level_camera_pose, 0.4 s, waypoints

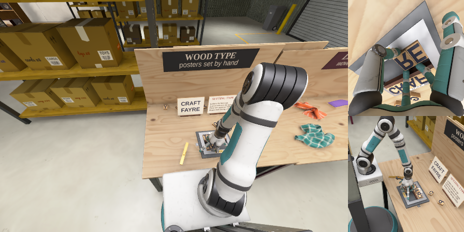R 286 797 382, 0 100 0, -10 0 100, 51, tips 0 -34 147, 101 -33 138, 20 27 147, -19 27 147, -107 -35 135. Base. Camera 835, 0 77 64, 100 0 0
R572699346500600500490500600051t500500500i500500500m500500500r500500500l500500500 B500500500

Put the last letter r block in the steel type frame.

R571699346500600500490500600053t500499500m500501500r499501500
